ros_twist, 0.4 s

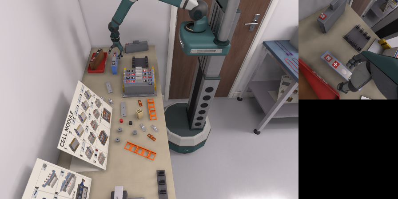R 636 -137 109, 60 3 -80, -80 -4 -60, 59, tips 15 9 124, 21 84 126, 4 84 126. Base. Camera 350 1109 936, 0 -67 -74, -100 0 -1

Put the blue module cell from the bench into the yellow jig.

twist: {linear: {x: 0.000, y: 0.000, z: -0.105}, angular: {x: 0.00, y: 0.00, z: 0.00}}
gripper: {position: 0.059}
thumb: {thumb_x: 0.000, thumb_y: 0.000, thumb_z: 0.000}
index: {index_x: 0.000, index_y: 0.000, index_z: 0.000}
middle: {middle_x: 0.000, middle_y: 0.000, middle_z: 0.000}
cmd_vel: {linear: {x: 0.000, y: 0.000}, angular: {z: 0.000}}
